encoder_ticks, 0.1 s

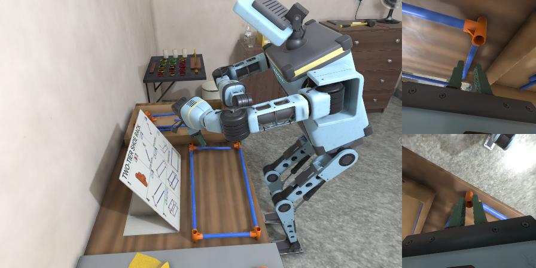R joints 99 4 -92 110 -108 94 61, 327 55 53, -1 -2 -100, -70 72 -1, 15. L joints 107 12 -91 66 -78 95 -123, 504 57 60, -41 -2 -91, 5 -100 0, 22. Torso joints 392. Base. Camera 516 1062 770, 0 -83 -55, -100 3 -3
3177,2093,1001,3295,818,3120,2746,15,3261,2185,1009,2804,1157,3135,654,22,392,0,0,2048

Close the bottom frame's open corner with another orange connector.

3177,2093,1001,3295,818,3120,2746,0,3242,2176,1004,2780,1148,3123,636,22,391,0,0,2048
